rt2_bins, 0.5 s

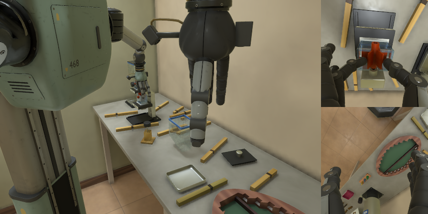R 453 -173 1301, 0 0 -100, 0 100 0, 126, tips 0 -75 145, 23 74 147, 0 74 147, -23 74 147. L -51 808 984, -2 4 -100, -71 70 4, 30, tips 0 26 143, 23 -78 145, 0 -22 145, -23 -78 145. Base. Camera 482 -500 1441, -27 89 -38, 96 28 -4

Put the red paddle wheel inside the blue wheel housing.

0 128 128 128 128 128 128 0 128 128 128 128 128 128 128 128 128 128 128 128 128 128 141 128 128 128 169 128 128 128 128 124 126 128 126 128 128 124 126 128 128 128
